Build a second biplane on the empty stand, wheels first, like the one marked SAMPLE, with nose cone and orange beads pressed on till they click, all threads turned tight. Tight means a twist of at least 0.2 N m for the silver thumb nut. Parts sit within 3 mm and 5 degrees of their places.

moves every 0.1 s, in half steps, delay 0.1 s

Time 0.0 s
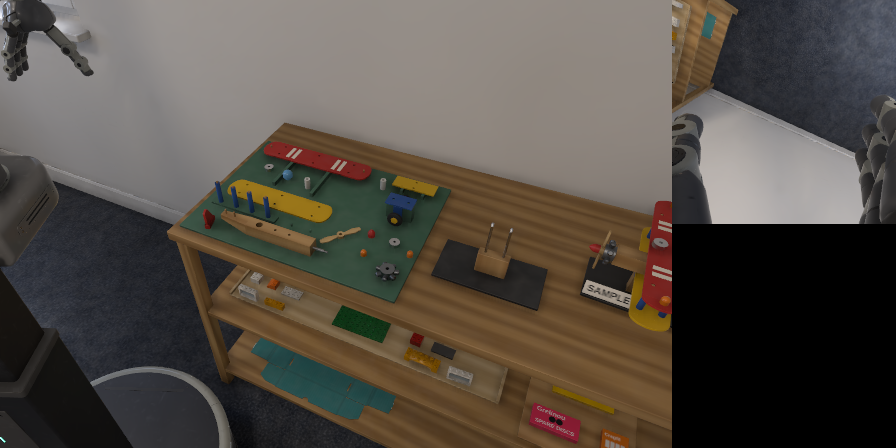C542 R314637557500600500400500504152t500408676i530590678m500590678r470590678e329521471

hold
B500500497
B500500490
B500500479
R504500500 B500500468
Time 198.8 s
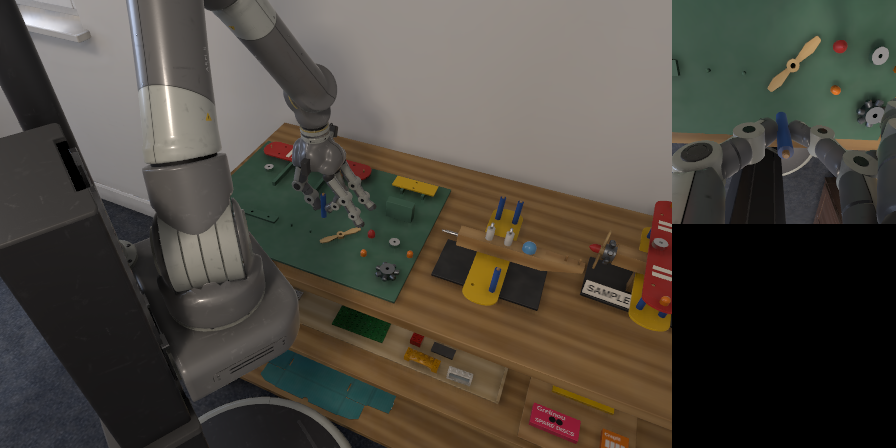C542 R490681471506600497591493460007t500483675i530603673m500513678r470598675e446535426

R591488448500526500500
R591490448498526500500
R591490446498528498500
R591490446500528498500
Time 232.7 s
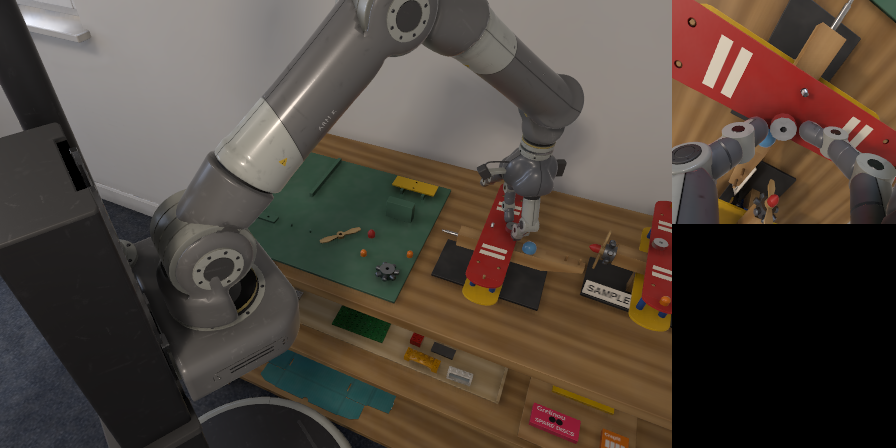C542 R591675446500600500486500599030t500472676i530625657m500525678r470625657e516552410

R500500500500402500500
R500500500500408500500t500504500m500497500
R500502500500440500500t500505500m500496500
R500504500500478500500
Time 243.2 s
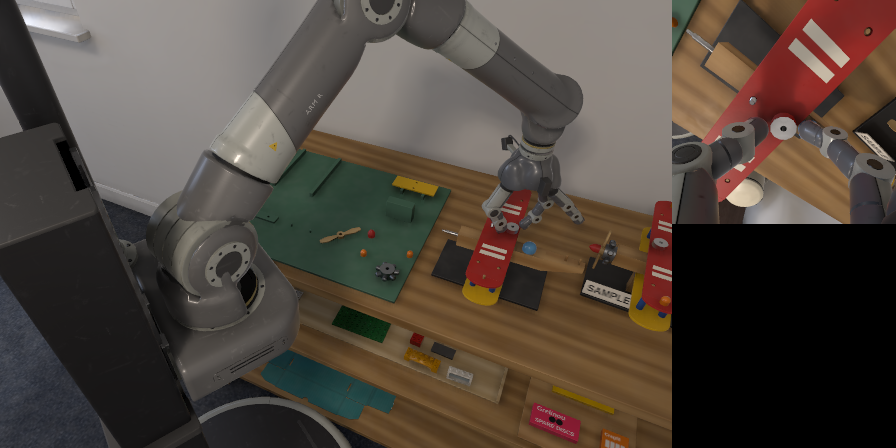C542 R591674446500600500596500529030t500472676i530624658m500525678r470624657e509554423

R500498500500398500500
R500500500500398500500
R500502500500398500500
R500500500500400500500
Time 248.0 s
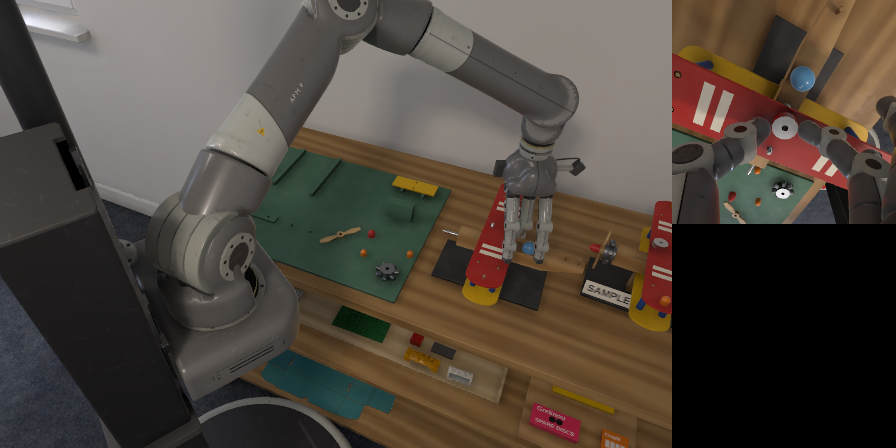C542 R591675446500600500505500400027t500474675i530595676m500524678r470595676e501564441

R500498500500398500500i500510495m500501500r500510495
R500498500500398500500t500499500i500515492r500517490
R500500500500398500500i500521487r500517490
R500500500500398500500i500515490r500516489
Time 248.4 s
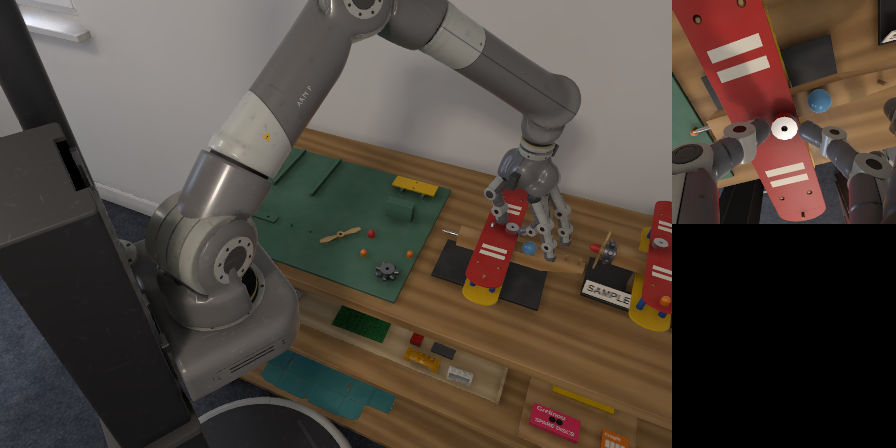C542 R591674446500600500576500435028t500474675i530603672m500525678r470604672e505558432

R500498500500398500500t500499500i500511492r500513490e513488471
R500500500500398500500i500507495r500510492
R500500500500398500500i500505496
R500498498500400500500i500505496
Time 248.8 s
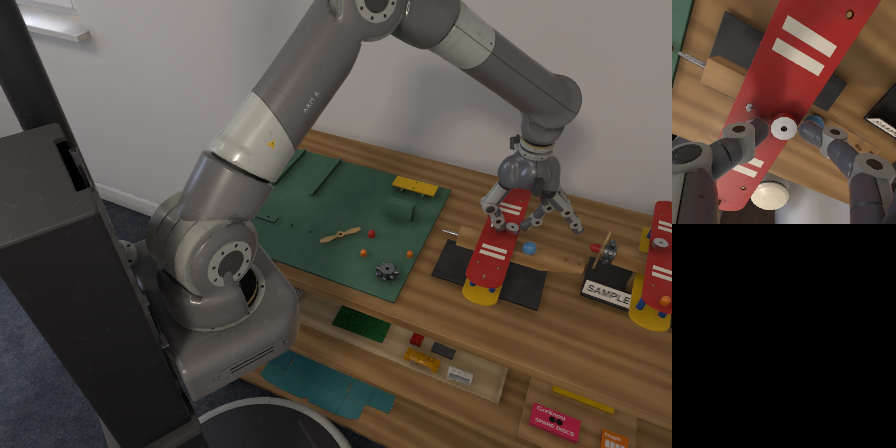C542 R591674446500600500600500499029t500473675i530618662m500525678r470620661e508555425

R500500498500398502500
R500500500500398500500r500501499
R500500500500398500500
R498500500500398500500
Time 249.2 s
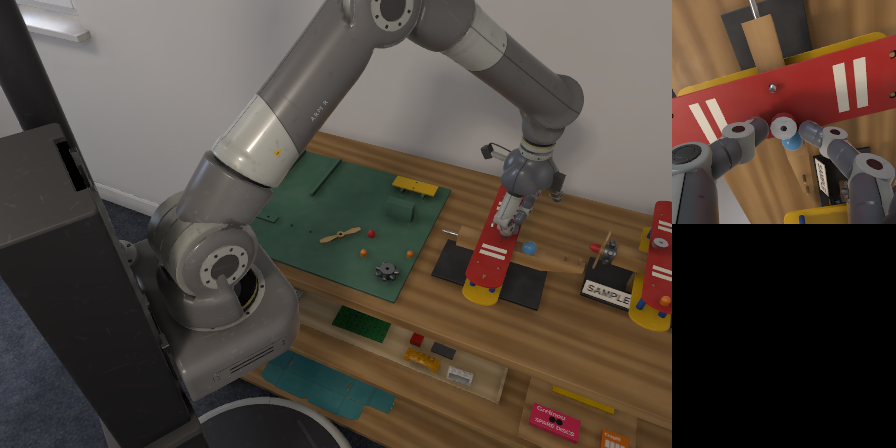C542 R591674446500600500570500571029t500473675i530624657m500525678r470624658e512553417

R500500500500400500500
R500500500500400500500
R500498500500398500500
R500500500500398500500e513500477
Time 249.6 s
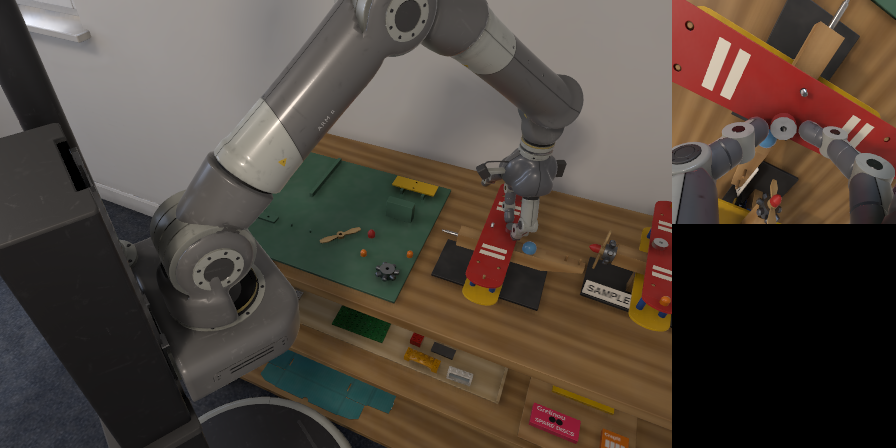C542 R591675446500600500488500599029t500473675i530624657m500525678r470625657e515552410

R502500500500398500500
R500500500500404500500t500503500m500496500
R500502498500438500500t500504500m500495500
R500506498500476500500m500495500
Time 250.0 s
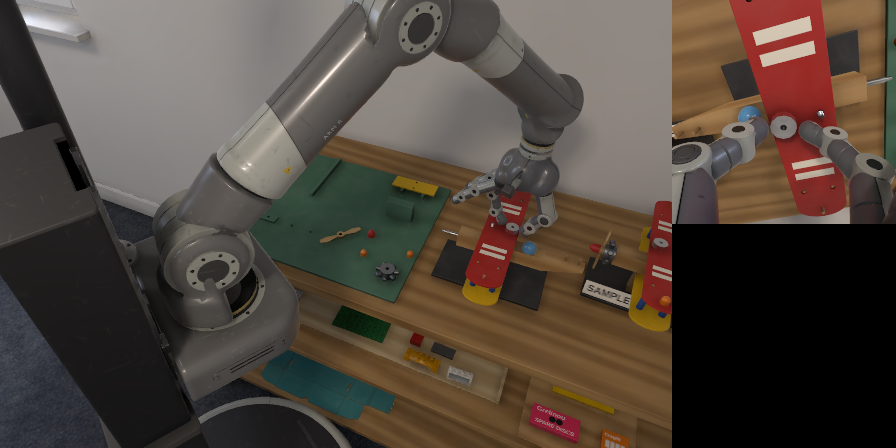C542 R591674446500600500427500568029t500473675i530624657m500525678r470625657e518552404

R500506502500498500500t500504500m500499500
R500502500500514500500t500499500m500498499
R500500500500552500500t500503499i500498502m500492497r500497502
R500502500500588500500t500507498i500494505m500485495r500493506
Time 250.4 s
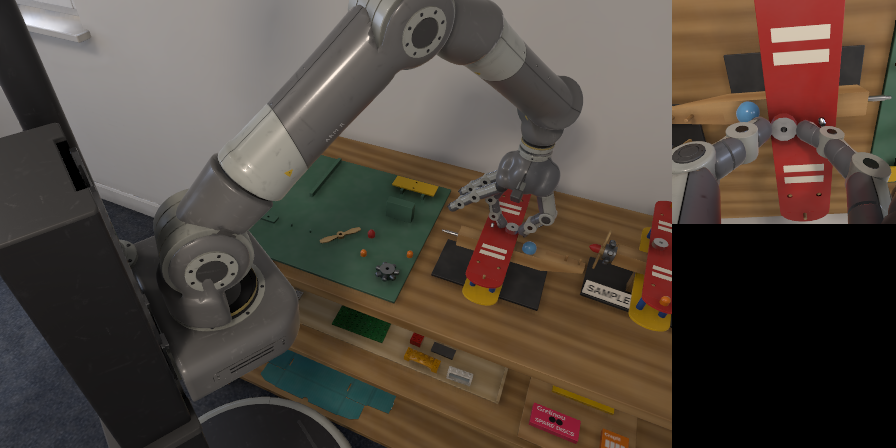C542 R591675446500600500417500556023t500476676i530624657m500523678r470625657e519552403

R500500500500600500500t500510497i500493506m500483494r500493506
R500500500500602500500i500492506r500492506
R500500500500604500500t500510497i500492506r500492506
R500500500500602500500i500492506r500492506e482502535
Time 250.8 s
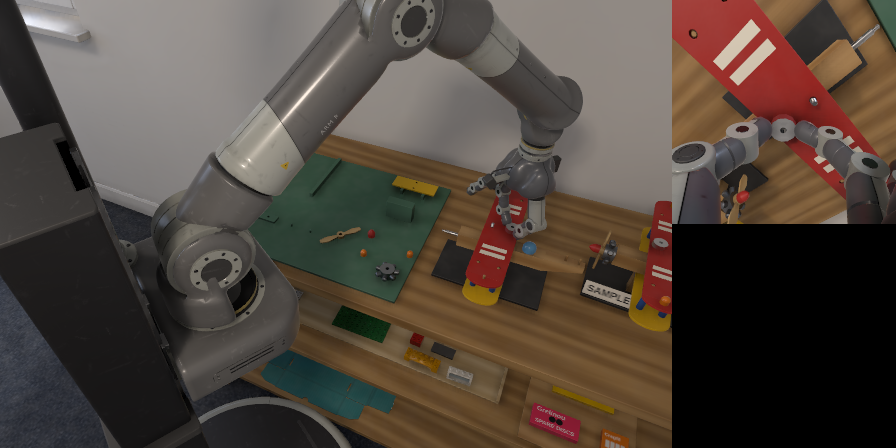C542 R591675446500600500467500594021t500476675i530619662m500520678r470619662e516552409

R500500500500602500500i500492505r500492505
R500500500500604500500i500492505r500492505
R500500500500604500500i500492505r500492505
R500500498500602500500i500492505r500492505
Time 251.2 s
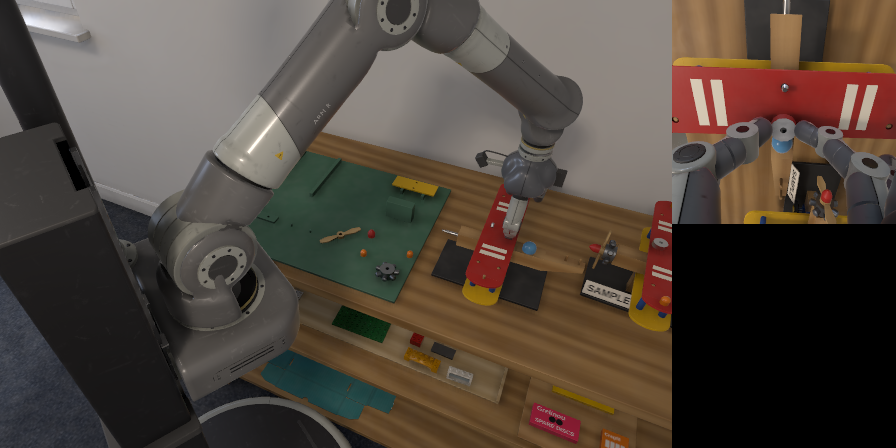C542 R591675446500600500545500589021t500476675i530609668m500520678r470609669e513553417

R500500500500602500500i500492505r500492504
R500500500500602500500i500492504r500493503
R500500500500602500500e480512537
R498500500500602500500r500496502
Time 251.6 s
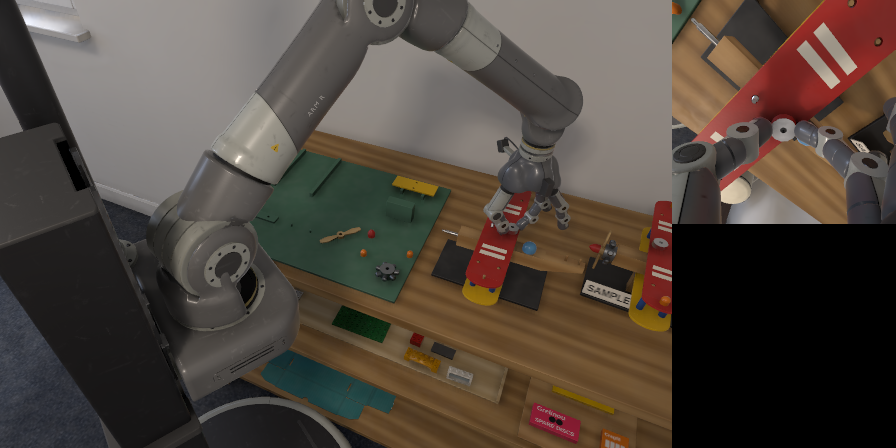C542 R591675446500600500598500519021t500477675i530599674m500520678r470598675e509555424

R498500500500602500500i500497501
R498500500500602500500
R500500500500602500500
R498500500500604500500
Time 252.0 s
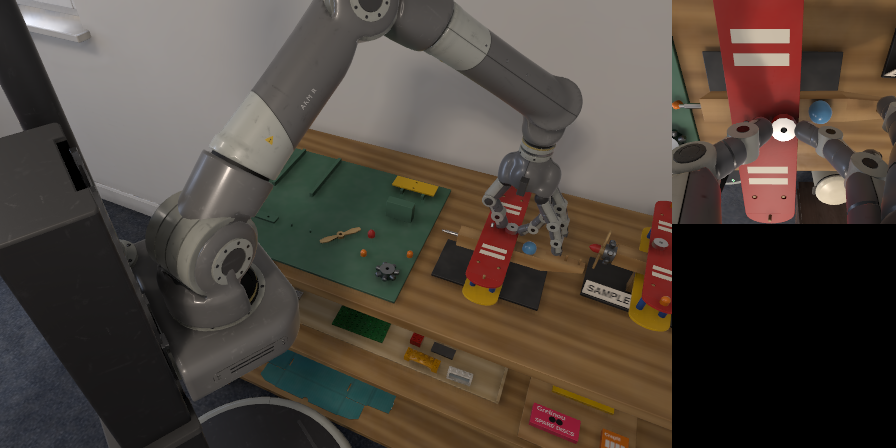C542 R591675446500600500582500443021t500477675i530595676m500521678r470595676e506558431

R500500500500602500500
R500500500498602500500e480530541
R500500500498602500500
R500500500500596500500
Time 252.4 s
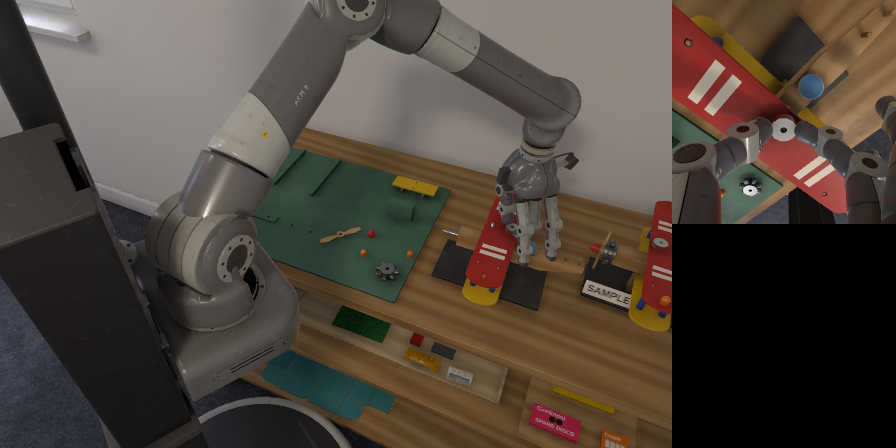C542 R591675446500600500516500401021t500477675i530594676m500521678r470594676e502564440

R500500500500558500500
R500500502500518500500
hold
hold
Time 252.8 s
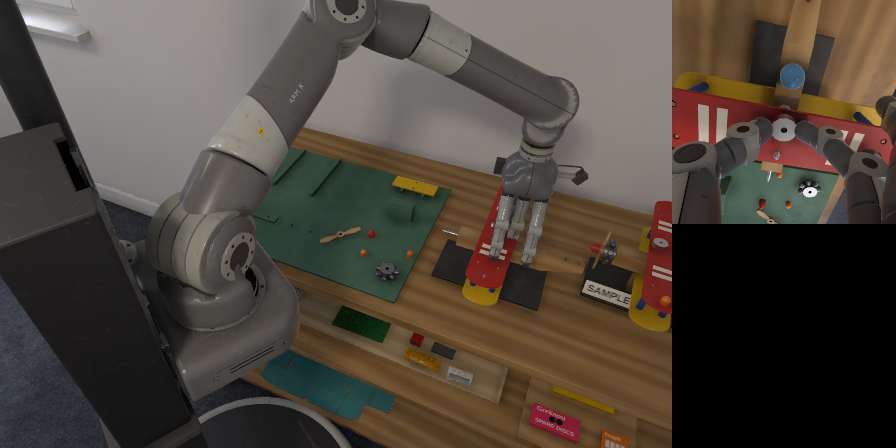C542 R591675446500600500470500405021t500477675i530594676m500521678r470594676e500568444

R500500500500500500500t500505498m500492497
R500498500500502500500t500499500m500499500
R498496500500498500500t500498500m500501500
R498494500500486500500t500497500m500502500
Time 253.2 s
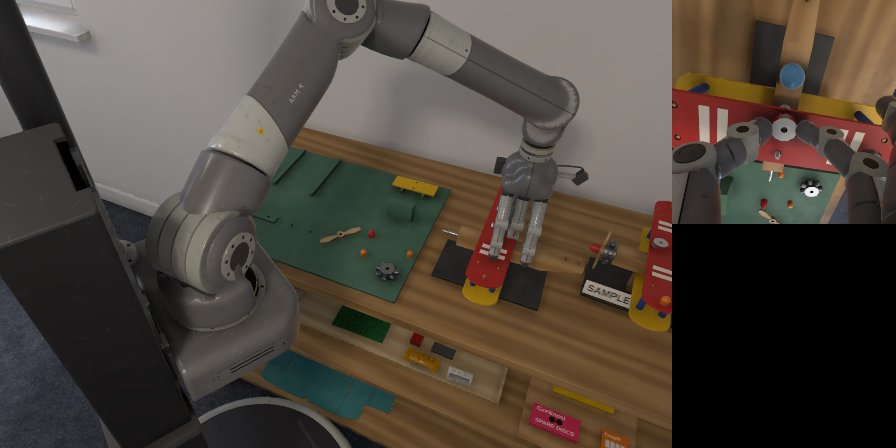C542 R591675446500600501469500405022t500477675i530594676m500522678r470594676e500568444

R500494500500450500500t500497500m500502500
R502498500500414500500t500498500
R500500498500400500500i500510495m500502500r500510495
R500500498500398498500t500499500i500519489r500519490
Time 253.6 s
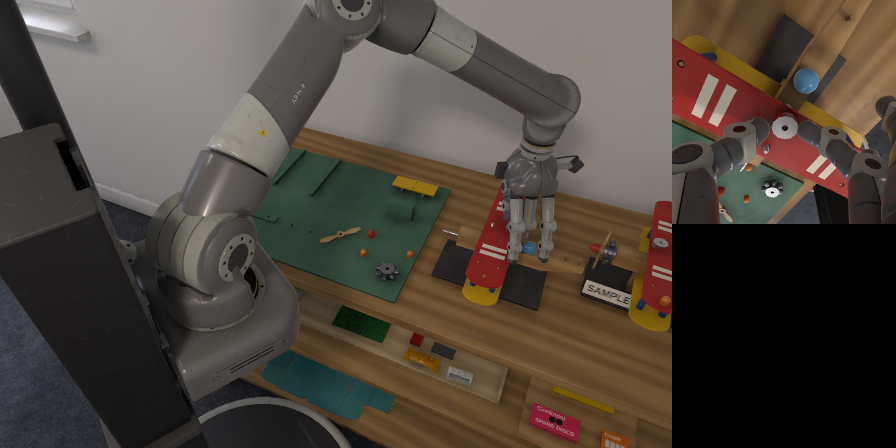C542 R591674446500600500506500400027t500474676i530594676m500524678r470594676e501564440

R500498500500398498500i500520489r500524486e511478471
R500498500500398500500i500519487r500516489
R500500502500398500500i500513490r500510492
R500500500500398500500i500509493r500508493
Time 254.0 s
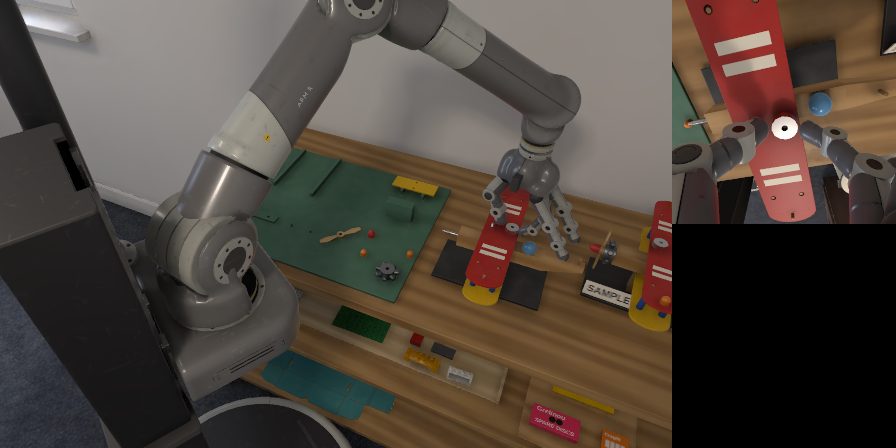C542 R591674446500600500576500435029t500473676i530615665m500525678r470616664e504559433

R498500498500398500500i500506495
R500500500500398500500
R500498500500398500500r500502498
R500498500500398500500i500503497
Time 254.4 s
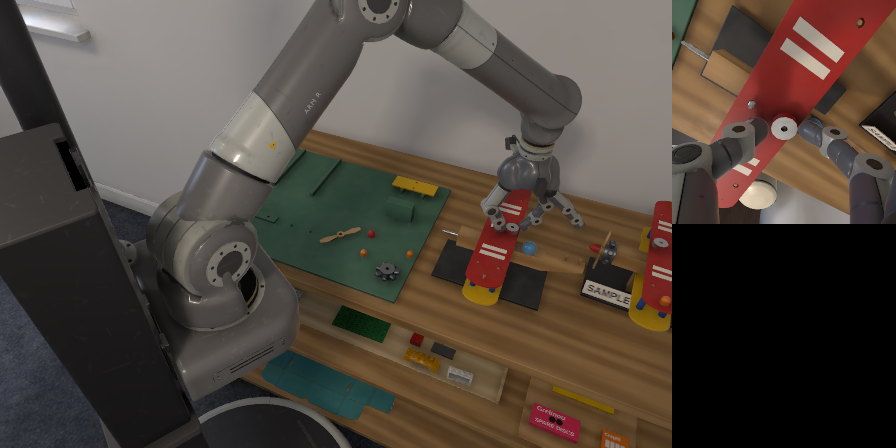C542 R591675446500600500598500519029t500473676i530622659m500525678r470624658e508555424

R500500500500398500500i500503497
R500500500500398500500
R500500498500398500500
R500500498500400500500e513498477
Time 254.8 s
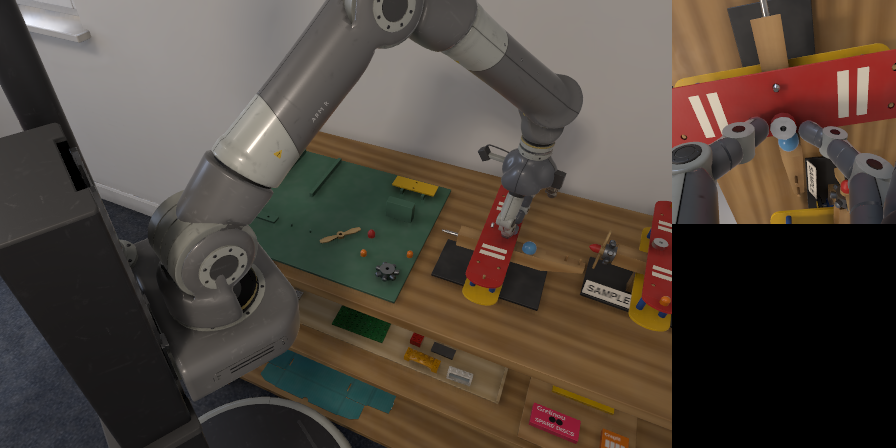C542 R591674446500600500562499578029t500473676i530621660m500525678r470624657e512553417

R500500500500400500500i500503497
R500500502500398500500
R500500500500398500500
R502498498500398500500i500503497
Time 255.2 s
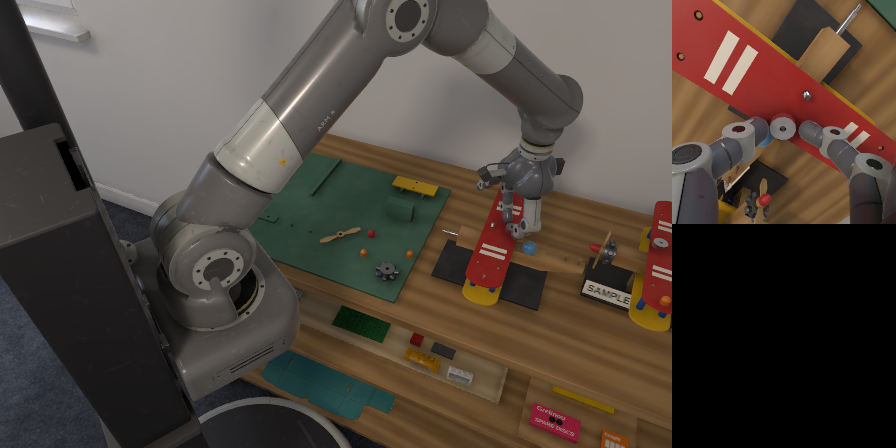C542 R591675446500600500478500598029t500473676i530619662m500525678r470624657e515552410

R500498500500398500500
R500500500500406500500t500504500i500506495m500496500
R500504500500438500500m500495500
R500508500500476500500t500504500m500495500
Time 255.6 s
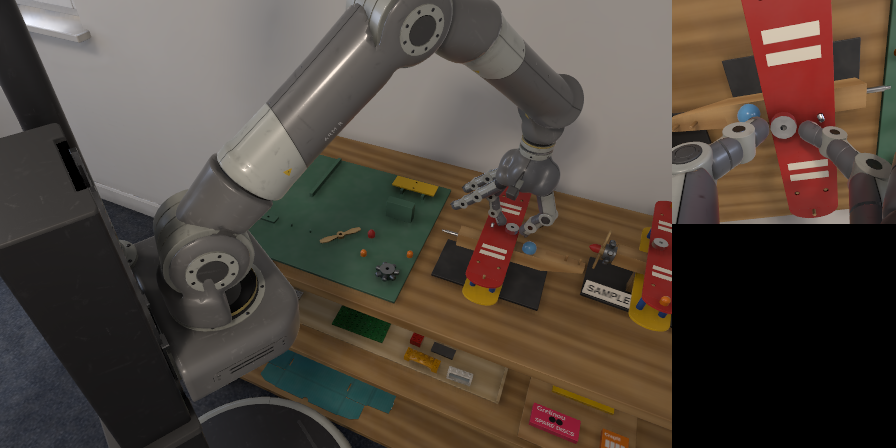C542 R591674446500600500418500557027t500474676i530620661m500524678r470624657e518552404

R500506500500498500500t500504500m500499500
R500502500500514500500t500502499i500501499m500494498r500499501
R500502500500550500500t500506498i500497503m500488496r500495504
R498502500500586500500t500509496i500492506m500482493r500493506
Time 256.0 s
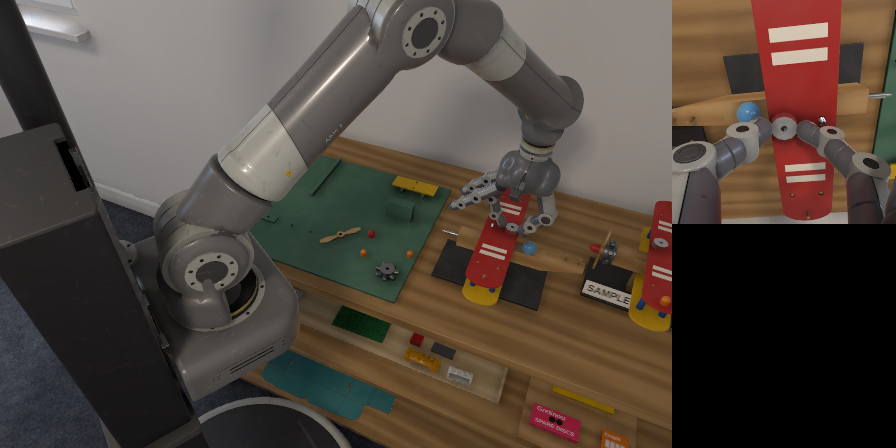C542 R591675446500600500421500561022t500476676i530624658m500522678r470624657e519552403

R500502500500602500500t500509497i500490508m500484494r500492506
R500500500500604500500t500510497r500492506e484500535
R500500500500604500500i500492506r500492506
R500500500500604500500i500492505r500492505
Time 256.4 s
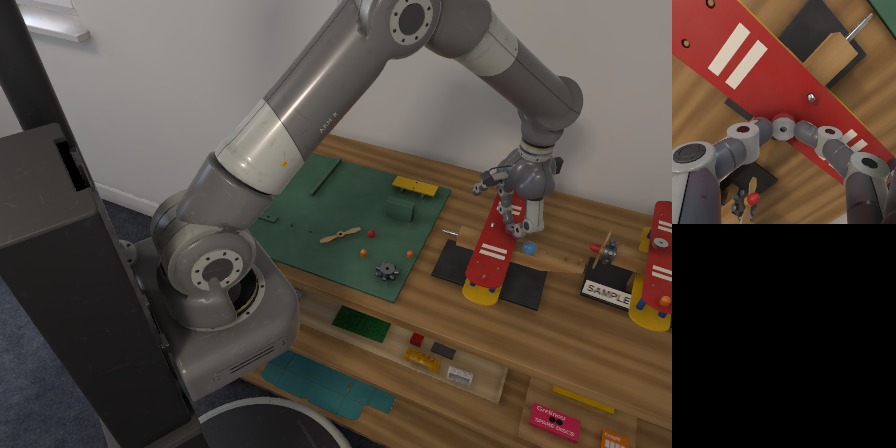C542 R591675446500600500487500599019t500477675i530614666m500520677r470615664e516552410

R500500500500602500500i500492505r500492505
R500502500500602500500i500493504r500492505
R498500500500602500500i500492504r500492505
R498500500500602500500i500493504r500492504
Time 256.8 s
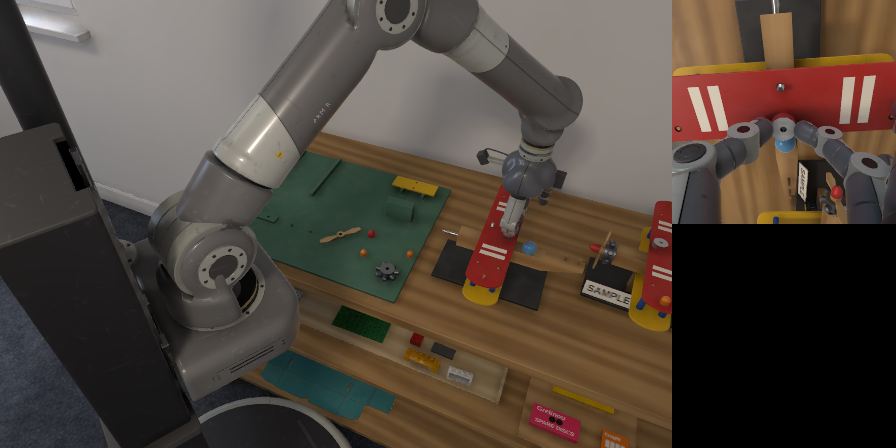C542 R591675446500600500562500578019t500477675i530605671m500520677r470606670e513553416

R498502500500602500500i500494503r500492504e482512537
R500500500500604500500i500494503m500485495r500493504
R500500500500602500500
R500502500500602500500
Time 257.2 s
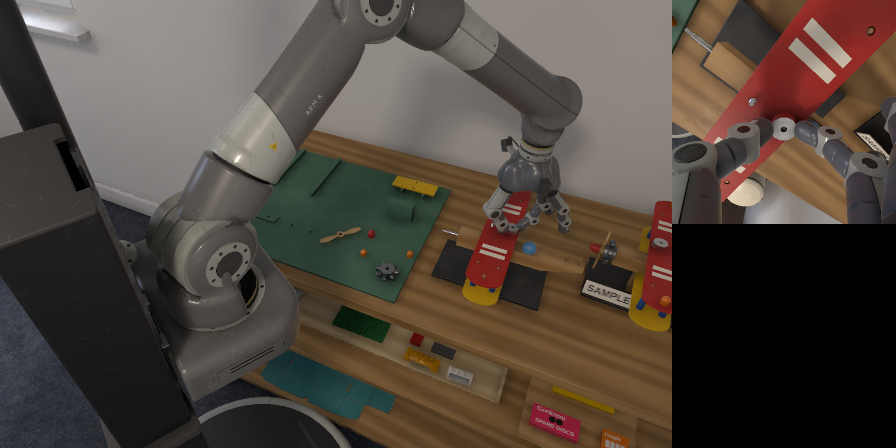C542 R591675446500600500600500509019t500478675i530597675m500520678r470597675e509555424

R500500500500602500500
R498500500500602500500
R500502500500602500500
R500502500500602500500e480524541
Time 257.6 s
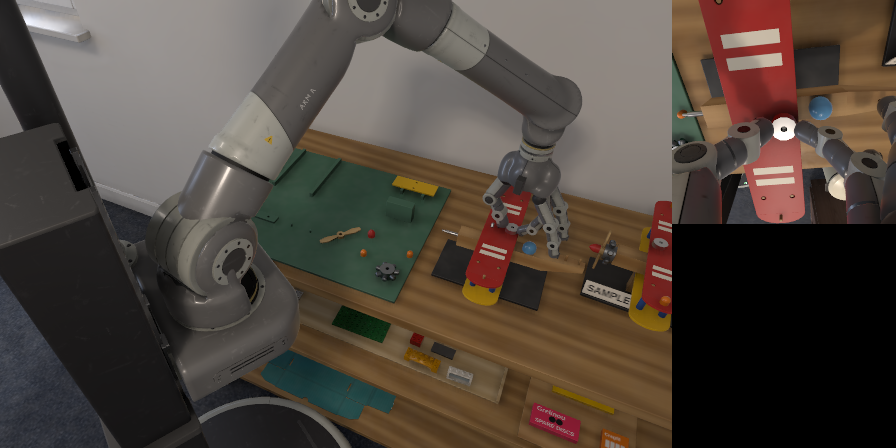C542 R591675446500600500576500435019t500478675i530596676m500520678r470595676e506558431

R500500500500604498500
R500500502500604500500
R500500500500602500500
R500502500498594500500
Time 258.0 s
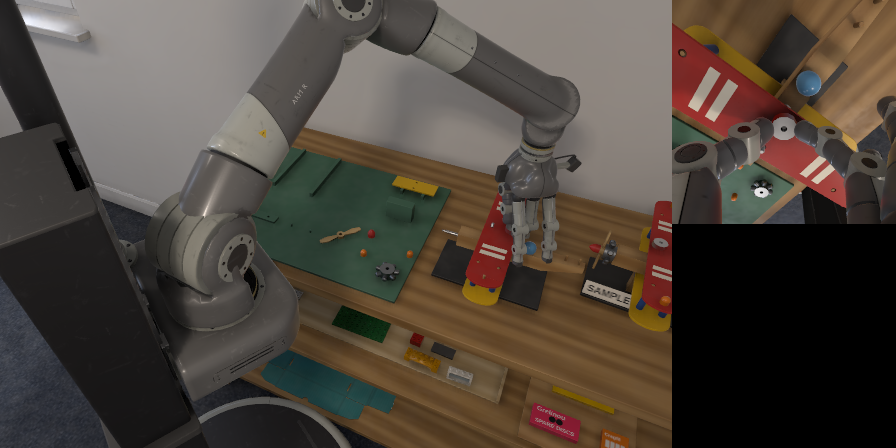C542 R591675446500600501505501400019t500478675i530596676m500520678r470595676e502564440

R500500500498558500500
R500500500500518500500
hold
hold
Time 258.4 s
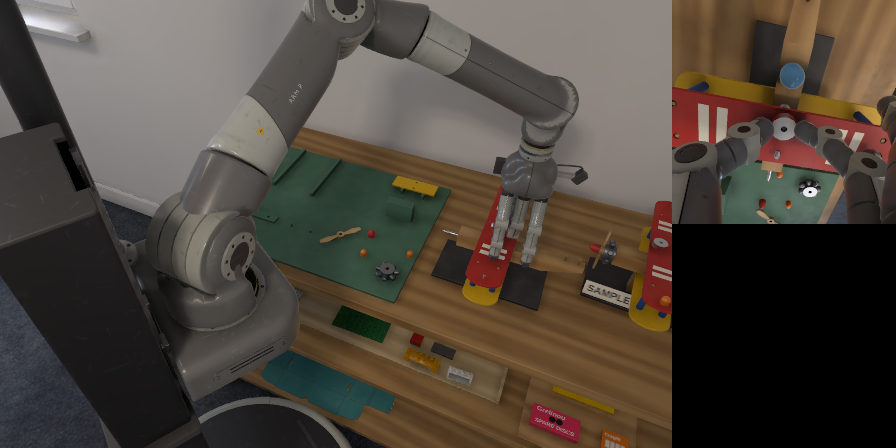C542 R591675446500600500470500405019t500478675i530596676m500520678r470595676e500568444

R500500500500502500500t500504498m500492497
Rt500499500m500499500
R500498500500498500500t500498500m500501500
R500494500500486500500t500497500m500503500
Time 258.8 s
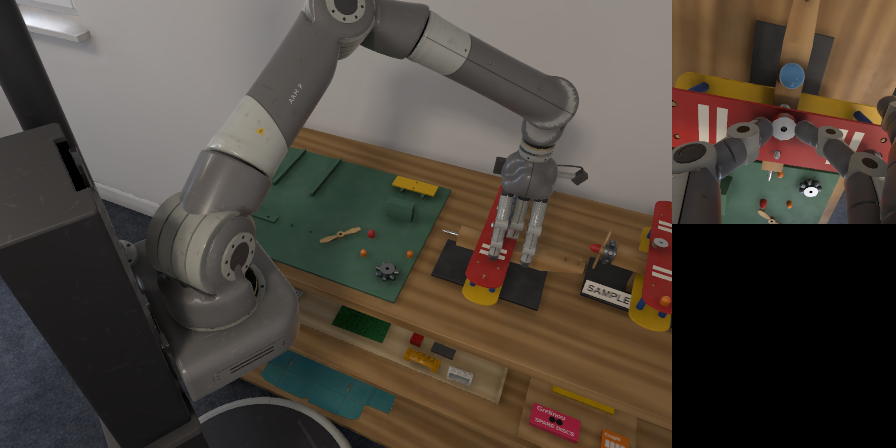C542 R591675446500600500469500405020t500477675i530596676m500521678r470595676e500568444

R500494500500450500500t500497500m500503500
R500498500500412500500t500498500
R500500500500396500500i500504498m500502500r500504498
R500500500500394500500t500499500i500516491r500516491
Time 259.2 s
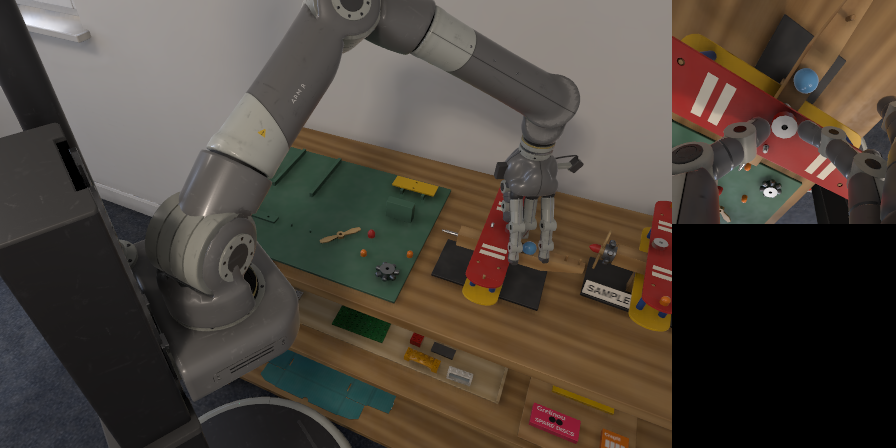C542 R591675446500600500517500401027t500474675i530596676m500524678r470595676e501564440

R500498500500394500500i500519489r500517491e514478467
R500498500500394500500t500498501i500518489m500501500r500516490
R500500500500394500500i500515489r500514490
R500500498500394500500t500499500i500511491r500511491
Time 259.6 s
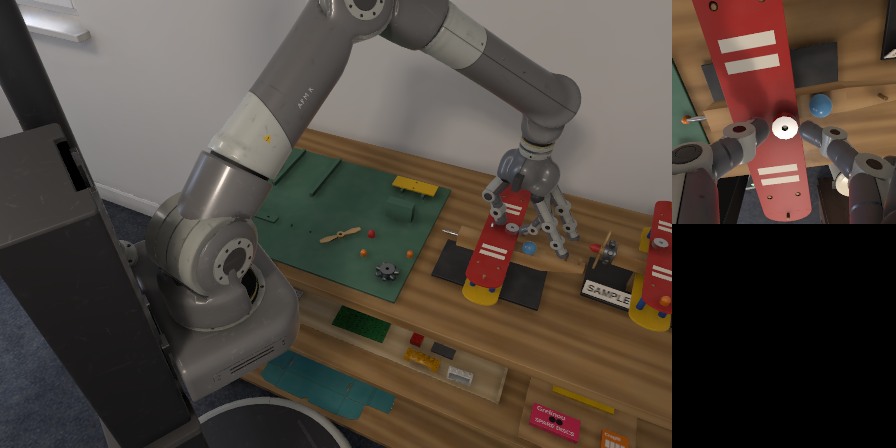C542 R591674446500600500584500446029t500473676i530615665m500525678r470614666e504559432

R500500498500394500500r500512490
R500500500500394500500r500505496
R500498500500394500500r500503497
R500500500500396502500i500501499
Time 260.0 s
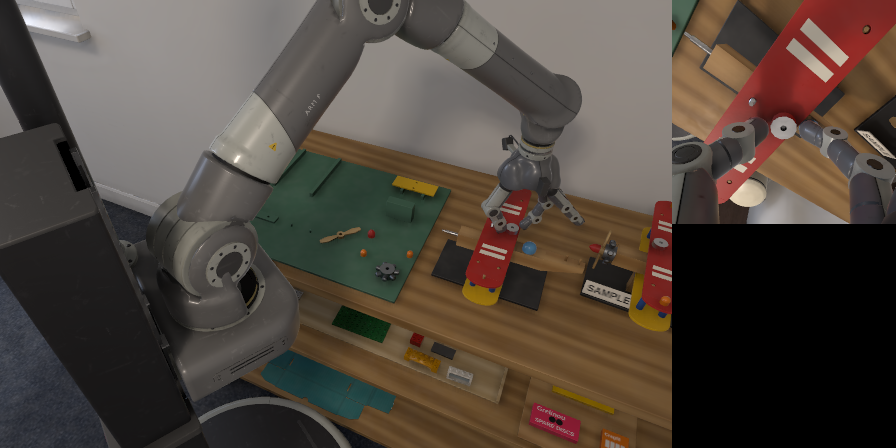C542 R591674446501600500596499527030t500473676i530624658m500526678r470623658e508555424

R500500500500396502500
R500500500500394500500e513492473
R500498500500394500500
R500500500500394500500
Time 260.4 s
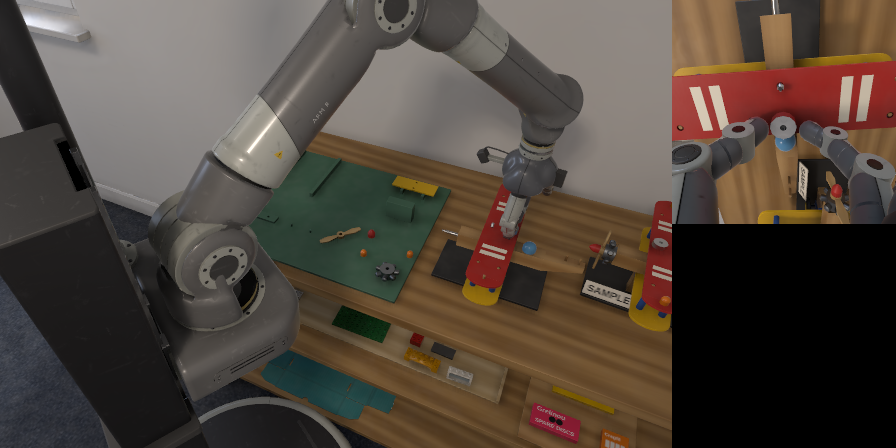C542 R591674446500600500545500589030t500473676i530624657m500526678r470624657e512553416

R500500498500394500500
R500502498500402500500t500503500m500495500
R500506500500438500500t500504500
R500512500500476500500t500504500m500495500
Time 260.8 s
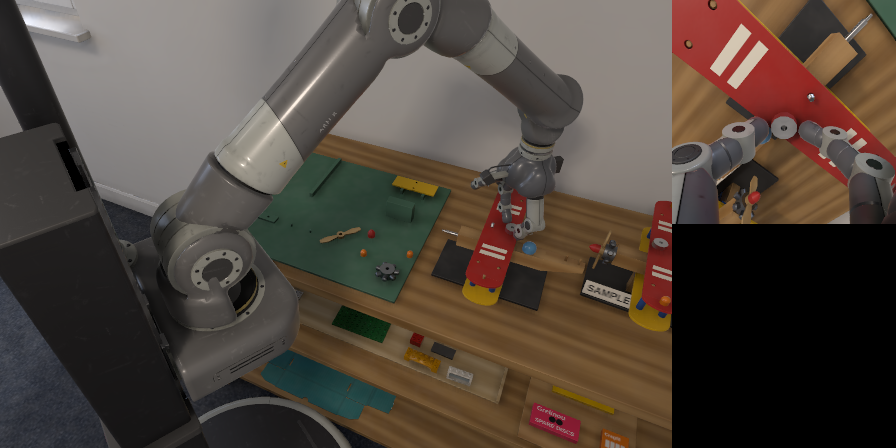C542 R591675446500600500471500596027t500473676i530625657m500524678r470625657e516552409

R500510500t500504500m500494500
R500506500500502500500t500499500m500499500
R500506500500506502500t500508497i500497503m500487495r500497503
R500506500500514502500t500516494i500493506m500475489r500493506
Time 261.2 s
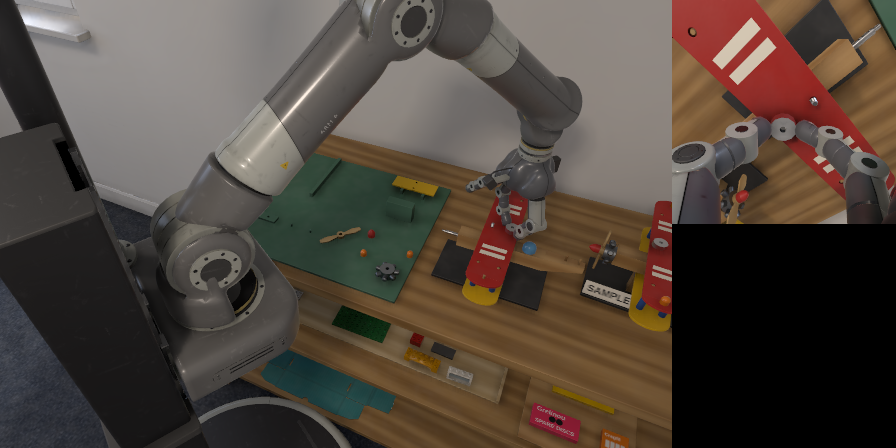C542 R591676446501600500466500594022t500475676i530625657m500521678r470625657e517552409

R500506500500544500500t500522491m500467484
R498504500500578500500i500492506r500492506
R498504498500594500500i500492506r500492506
R498504500500596500500t500521492i500492506r500492506e482504535
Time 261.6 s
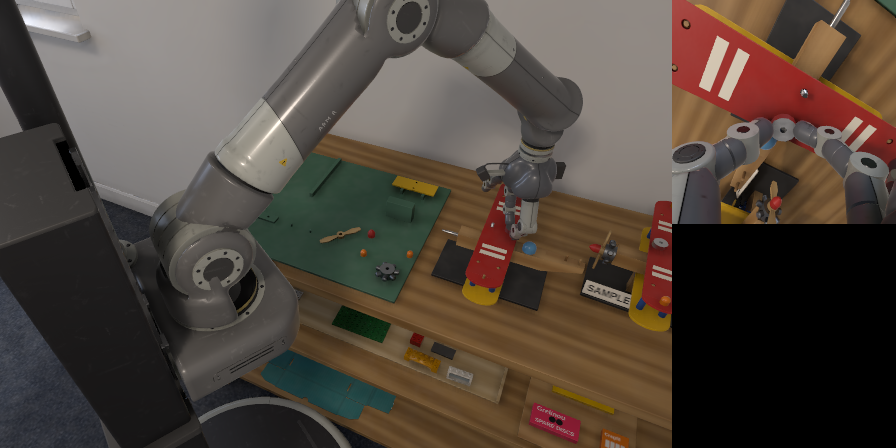C542 R591676446500600500507500600018t500477675i530617664m500519677r470617664e516553411

R498504500500594500500i500492505r500492505
R498504500500596500500i500492505r500492505
R498504500500596500500t500520492i500492505r500492505
R498504500502590500500i500492505m500467484r500492505
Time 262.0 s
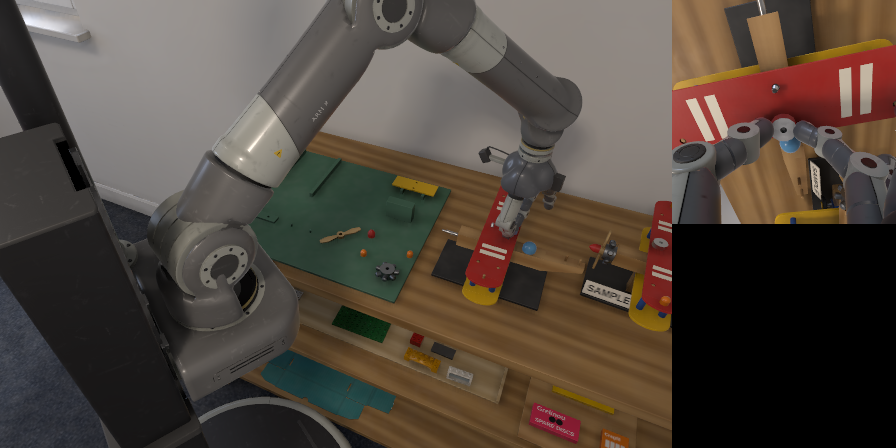C542 R591676446500600500572500570018t500478675i530607670m500519677r470607670e512554418

R498504500502556500500i500492504r500492504
hold
R498504502500504500500
Ri500496502r500496502
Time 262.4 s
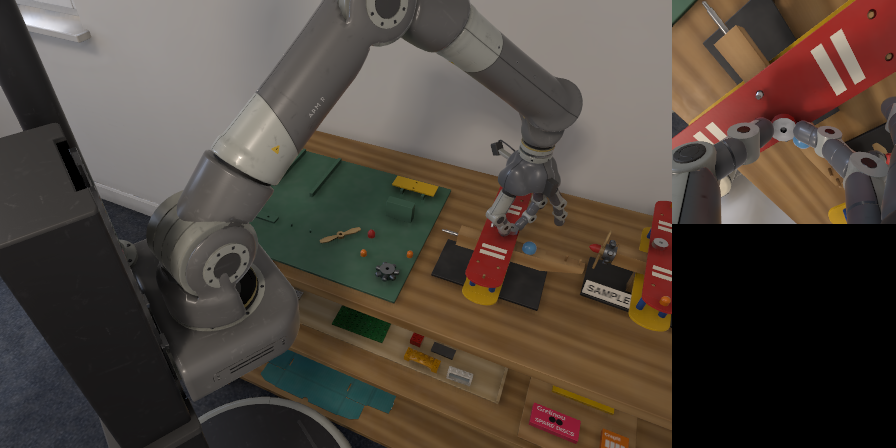C542 R591676446500600500590500543018t500478675i530599675m500519677r470599675e510554421

Rt500515494i500497501m500475489r500497501
R498500502500504500500t500505498i500499500m500491497r500499500
R500496502500506500500t500499500i500502499m500501500r500502499
R500492502500502500500t500498500m500502500
R500490502500488500500t500497500m500502500
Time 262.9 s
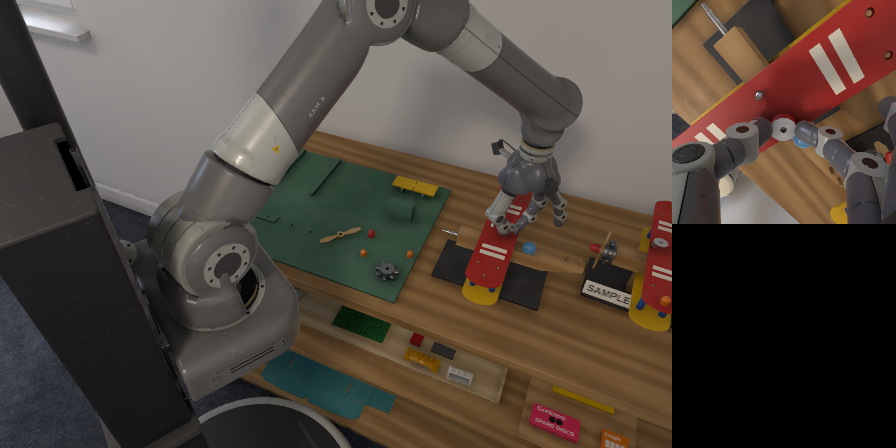C542 R591676446500600500591500541022t500476675i530597675m500521678r470597675e510555422

R500494500500456500500
R500498498500424500500i500505498m500503500r500505498
R500500498500412500500i500515492r500515491
R500500500500410500500t500499501i500516490m500503500r500516490
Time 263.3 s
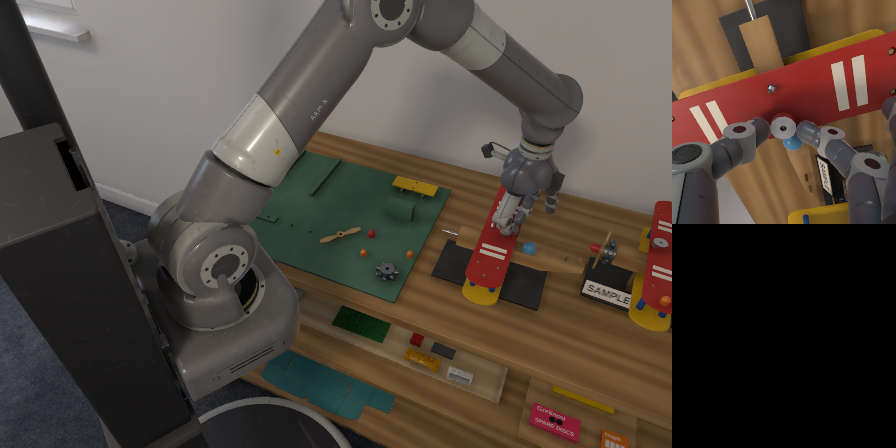C542 R591674446500600500566500575026t500474675i530601674m500523678r470601674e511553418

R500500500500408500500t500499501i500515490r500516489e511496477
R500500500500408500500i500511492r500513490
R500500500500410500500t500499500i500510492r500510492
R500500500500416500500t500504500i500507494m500496500r500507494
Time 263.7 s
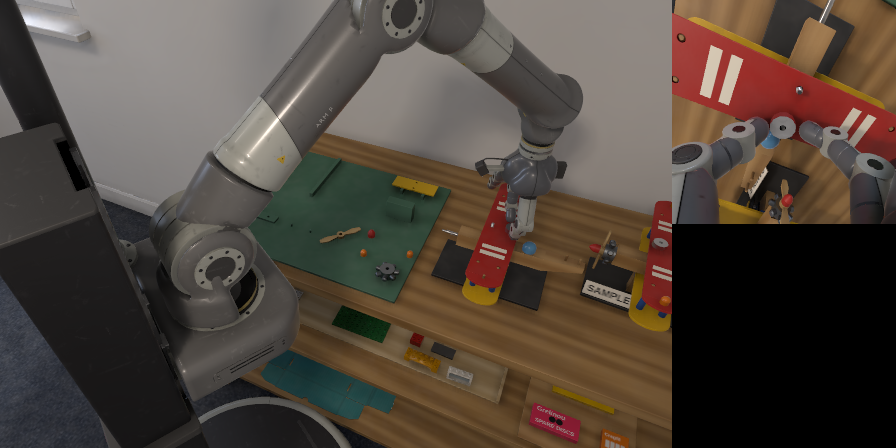C542 R591675446500600500501500600029t500473676i530619662m500525678r470619661e514552413

R500506500500444500500t500505500
R500512500500476500500m500496500
R500510500500496500500t500499500m500496500
R500506500500504500500t500503499m500495499
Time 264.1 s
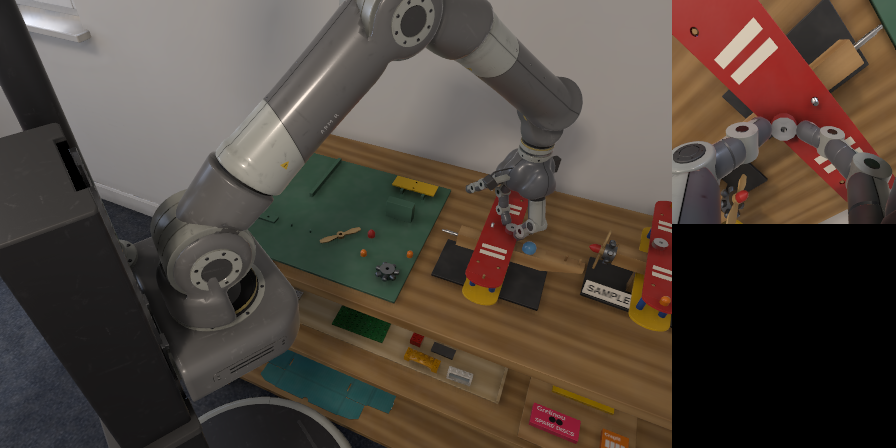C542 R591676446500600500466500594023t500476676i530624657m500522678r470624657e517552409

R500506500500506502500t500512496i500497502m500482493r500497503
R500506500500512502500t500520492i500493506m500471487r500494505
R500504500500538500500t500523490i500492507m500468484r500492506
R498504500500564500500t500522491i500492506m500468484r500492506
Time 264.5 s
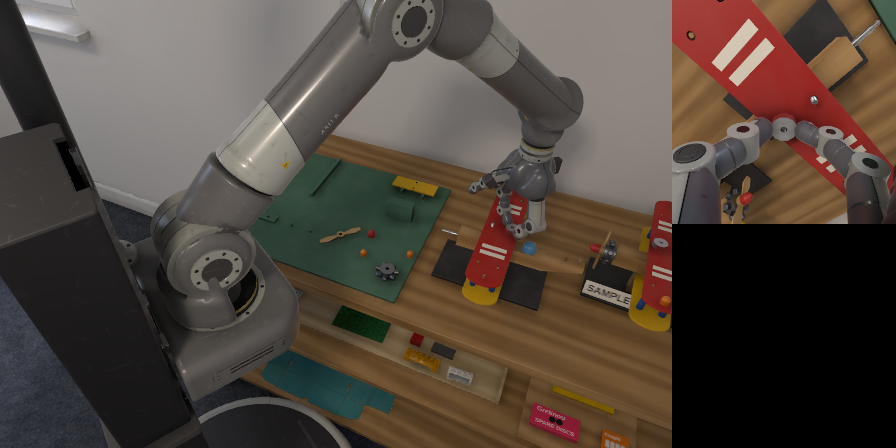C542 R591676446500600500474500596020t500477675i530620661m500520677r470621660e517553409

R498504500500576500500i500492506r500492506
R498504502502578500500i500492506r500492505
R498504502502580500500i500492505r500492505
R498504502500574500500i500492505r500492505
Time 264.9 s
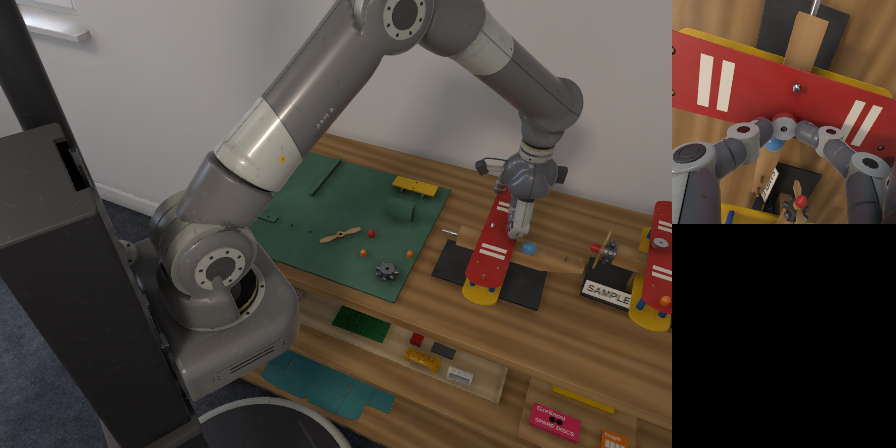C542 R591676445501600500529500596019t500478675i530612668m500520677r470611667e514553413

R494504506500546502500i500496503r500493504e489504521
Ri500495503m500469486r500493504
Rr500493504
Ri500499500r500494503
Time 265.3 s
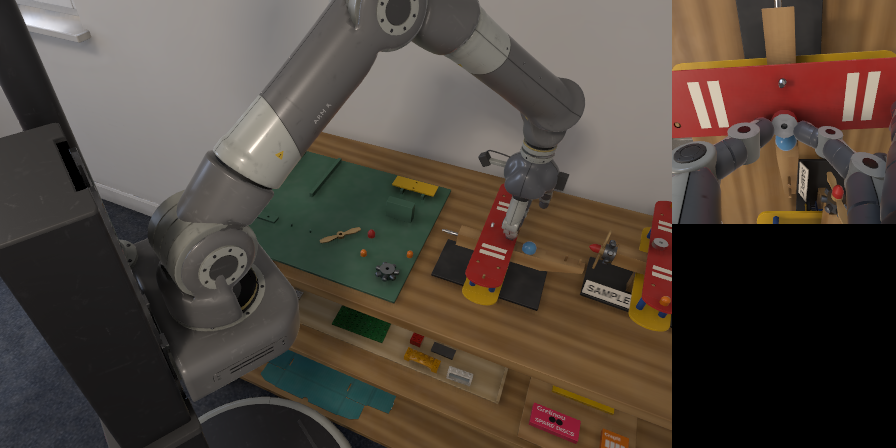C542 R592676445500600500554500584018t500478675i530604672m500520677r470603672e513554417

Rt500516494i500501499m500476490r500497502
R494500506500504500500t500505498i500502499m500491497r500501499
R494496506502506500500t500499500m500501500r500504498
R494494506502502500500t500498500m500502500
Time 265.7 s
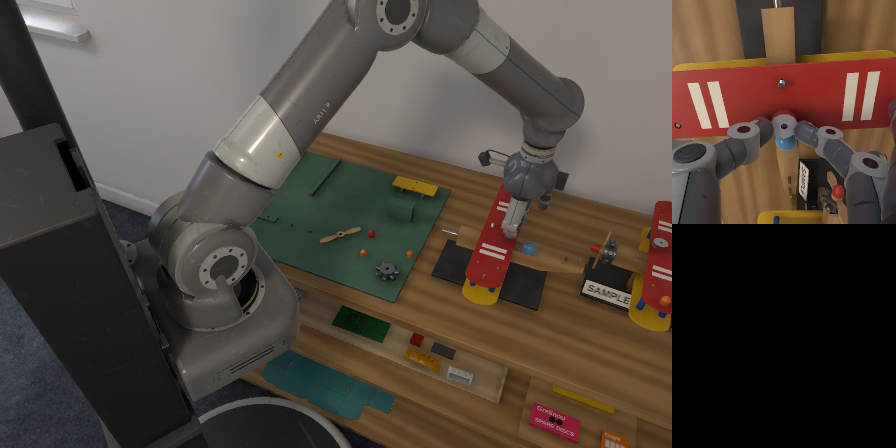C542 R591676445500600500555500584019t500477675i530604672m500520677r470599674e513554417

R496492504500490500500t500498500m500502500
R498494502500464500500
R500498500500438500500
R500500498500428500500t500499500i500507495m500502500r500509495
